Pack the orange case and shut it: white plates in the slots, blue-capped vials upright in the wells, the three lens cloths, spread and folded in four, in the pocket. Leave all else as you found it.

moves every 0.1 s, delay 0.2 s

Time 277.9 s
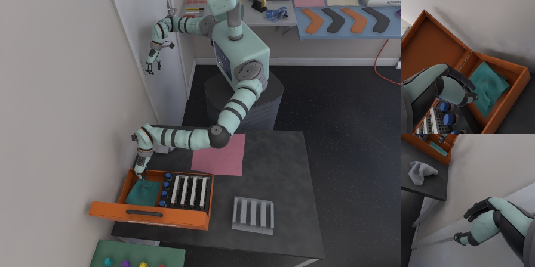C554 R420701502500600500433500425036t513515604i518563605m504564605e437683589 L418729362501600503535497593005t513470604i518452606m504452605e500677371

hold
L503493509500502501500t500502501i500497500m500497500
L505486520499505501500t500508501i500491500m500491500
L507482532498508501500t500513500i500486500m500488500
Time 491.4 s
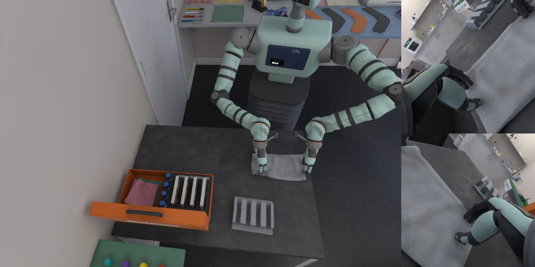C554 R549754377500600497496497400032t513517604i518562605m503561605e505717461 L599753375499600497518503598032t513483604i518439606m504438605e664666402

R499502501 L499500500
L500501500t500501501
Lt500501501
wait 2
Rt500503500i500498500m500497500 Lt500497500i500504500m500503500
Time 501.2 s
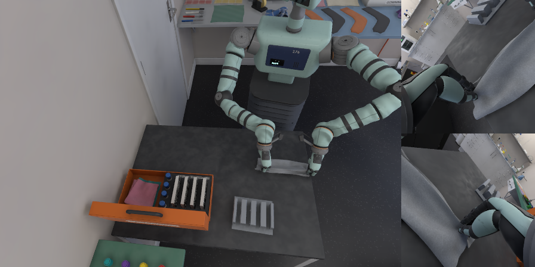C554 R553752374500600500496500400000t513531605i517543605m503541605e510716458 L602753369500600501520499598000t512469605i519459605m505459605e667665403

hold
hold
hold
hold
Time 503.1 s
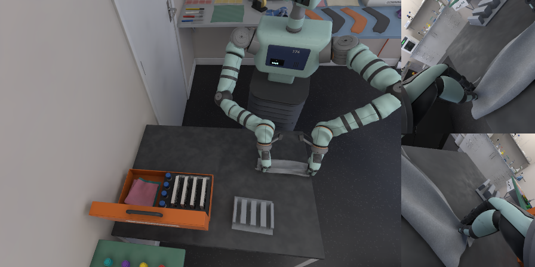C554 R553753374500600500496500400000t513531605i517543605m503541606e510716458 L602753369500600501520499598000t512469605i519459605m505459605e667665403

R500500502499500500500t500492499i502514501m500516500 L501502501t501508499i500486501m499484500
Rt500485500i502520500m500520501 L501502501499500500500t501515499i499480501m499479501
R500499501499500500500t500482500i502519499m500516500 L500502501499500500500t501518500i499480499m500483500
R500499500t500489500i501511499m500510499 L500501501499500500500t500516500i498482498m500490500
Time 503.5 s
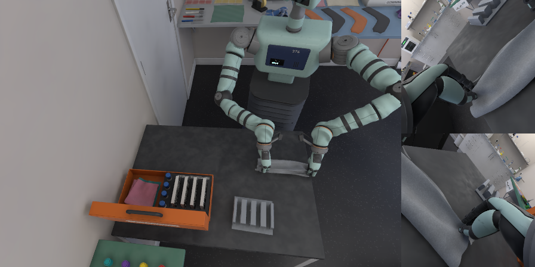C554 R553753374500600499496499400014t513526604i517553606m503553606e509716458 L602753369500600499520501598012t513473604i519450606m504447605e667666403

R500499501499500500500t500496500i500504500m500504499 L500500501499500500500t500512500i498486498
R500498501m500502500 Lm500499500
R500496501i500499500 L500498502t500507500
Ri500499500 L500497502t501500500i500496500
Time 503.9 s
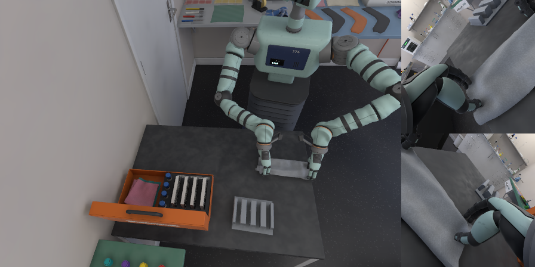C554 R553753374499600497496497400035t513516604i518564605m503562605e509716458 L602753368500600498520502598040t513487604i517433604m504437605e667666403

R500496501 L500496501t501488499i501506501m500502500
R499495501 L499496501t501479497i501512500m500505499
R499495501 L499496501t501476495i501515499m500506498
R499496501 L499496500t501483496i500512499m500506499
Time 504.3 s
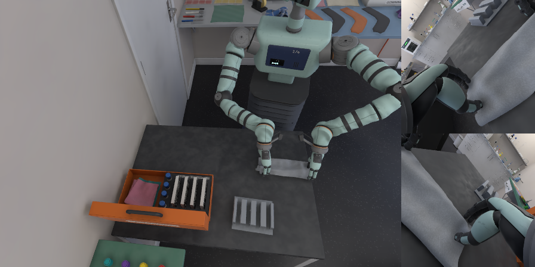C554 R553752374500600497496497400035t513516604i518563605m503563605e509716458 L602753368500600498520502598030t513480603i517435604m504439605e668666403

R500496500 L500496500t499512502i500497501m500496501
R500496500 L500495501t499518504i500493502
R500496501 L499495501
R500495501 L499496500
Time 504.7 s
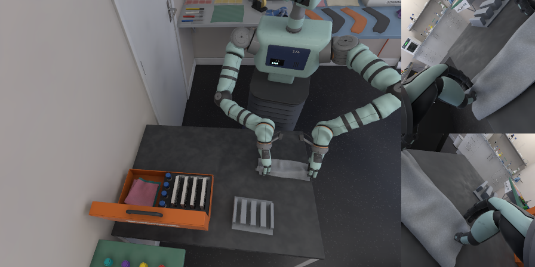C554 R553751374499600497496497400035t513516604i518563605m503563605e509716458 L602751368500600498520502598024t513477603i517440605m504440605e668665403

L500496500
R499496501 L500496500
hold
R500498501
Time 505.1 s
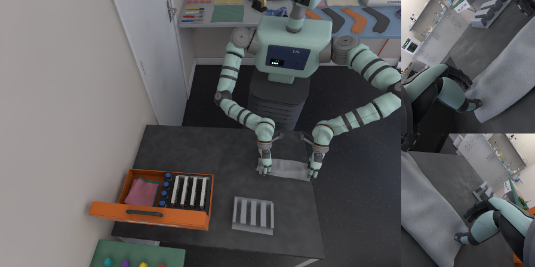C554 R553750374500600497496497400035t513516604i518563605m503563605e509715457 L602750368500600498520502598034t513484604i517437605m504438605e668665403

hold
hold
R499498501502500500500 L500496501
R499497501506500499500 L500494501
R500496501510501499500 L500492500
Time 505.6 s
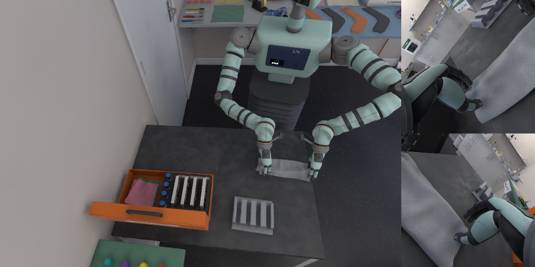C554 R553749373500600499496499400035t513516604i518563605m503563605e509715457 L602750368500600498520502598035t513484604i517437605m504438605e668664403

R500496500512501500500 L500491499
R500496500513501500500 L500491499
R500496500513501499500 L500491499
R500497500513501499500 L500489499
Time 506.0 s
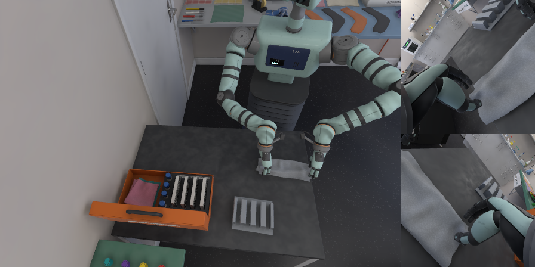C554 R553749374501599516494516401035t513516604i518563605m503563605e514710452 L603747367500600498520502598035t513484604i517437605m504438605e669662403

R500499501513501499500 L500488500
R499500500513501499500 L499488502
R500501500512501500500 L499488504
R500502501507501500500 L499487505
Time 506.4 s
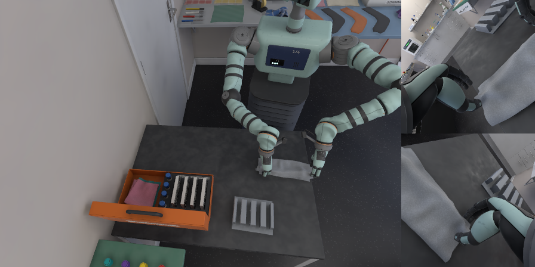C554 R553749374503593536493536407035t513516604i518563605m503563605e520704447 L603743366500600498520502598035t513484604i517437605m504438605e670660404

R500502502 L499487506
R499502502 L498489505
R499501502 L498491504e497494500
hold
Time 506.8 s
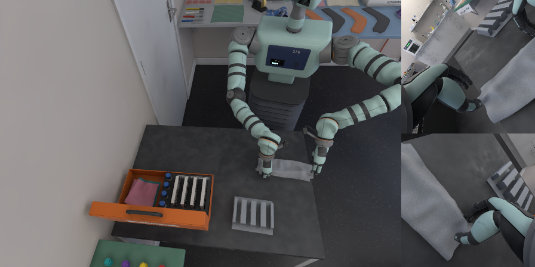C554 R553750374503591542493542410035t513516604i518563605m503563605e523702445 L602738368500600498520502598035t513484604i517437605m504438605e671657405

hold
hold
L500498501
R499499502
R499500502
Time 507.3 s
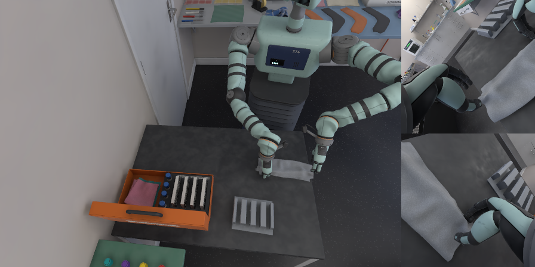C554 R553751374503591542493542410035t513516604i518563605m503563605e524702445 L602737368500600498520502598035t513484604i517437605m504438605e671656405

R499501502
hold
R499500502
hold
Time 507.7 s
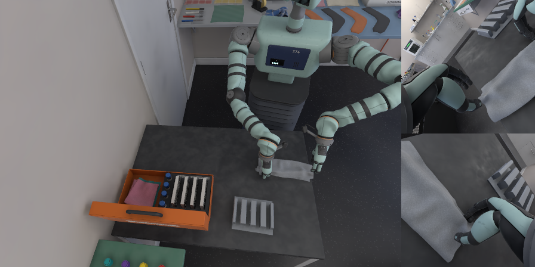C554 R553752374503591542493542409034t513516604i518562605m503563605e524702445 L602737368500600498520502598035t513484604i517437605m504438605e671656405

R499500502
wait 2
R500500501i500502500
R499500498
R498500493498499500500
R497500488496499500500i500504501
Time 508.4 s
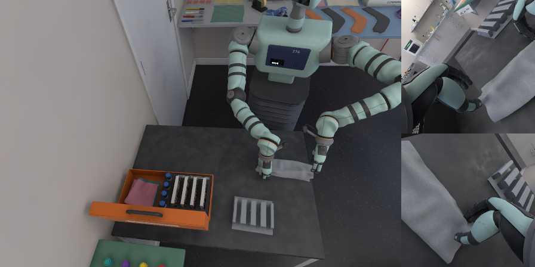C554 R553752373503591542493542409033t513516604i518561605m503562605e524701445 L602737369500600498520502598035t513484604i517437605m504438605e671656405

R497500486495500500500
R498500489494500501500m500502501
R498500493493500501500i500505501
R498500496492500500500
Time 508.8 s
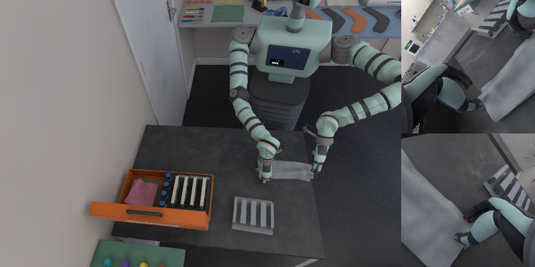C554 R552752368503593536493537407033t513516604i518561605m503562605e527699443 L602737369500600498520502598035t513484604i517437605m504438605e671656405

R498500497492500500500i501505500
R498500497492500501500
R498500496493500501500i501504500
R499500496494500500500i500503500
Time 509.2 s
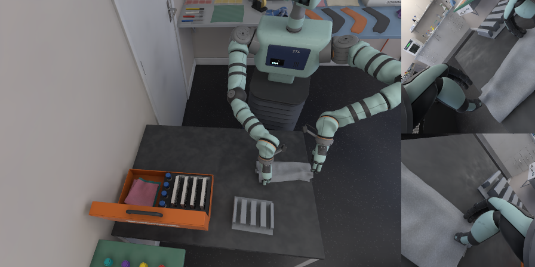C554 R552752365502597525493526404035t513516604i518563605m503563606e524701445 L602737369500600498520502598035t513484604i517437605m504438605e671656405

R500500498494500500500m500501500
R499500499495500500500
R499499500497500500500i500501500
hold
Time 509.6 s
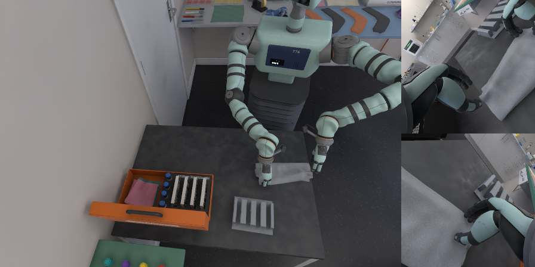C554 R551753362501599516493516401036t513516604i518565605m504563605e522704446 L602737369500600498520502598035t513484604i517437605m504438605e671656405

R499499501
Ri499499501
hold
hold
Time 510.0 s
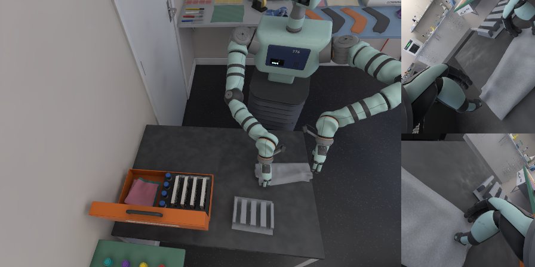C554 R551753362501599515493515401036t513516604i518565605m504563605e521704447 L602737368500600498520502598035t513484604i517437605m504438605e671656405

Ri500499500m500499500
R499499501t500503500i500496500m500497500
R499499496t500504500i500495499m500498500
R499499492500500499500t501510498i500491498m500497499
R499499492498499499500t500502500i500497500m500499500
